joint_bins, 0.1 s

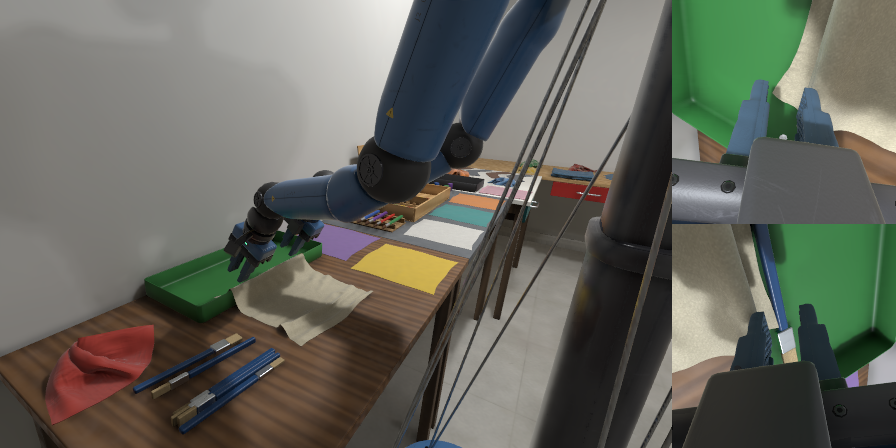R joints -19 13 62 -13 -47 -65, 588 -78 76, 51 0 -86, 86 1 51, 25. L joints -15 12 64 -11 -47 -69, 586 109 74, 50 0 -87, -87 0 -50, 25. Torso joints 845. Base. Camera -2 626 456, 50 -80 -32, -84 -54 4

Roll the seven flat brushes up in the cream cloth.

128 127 135 130 120 126 67 128 127 135 130 120 126 69 128 128 128 128
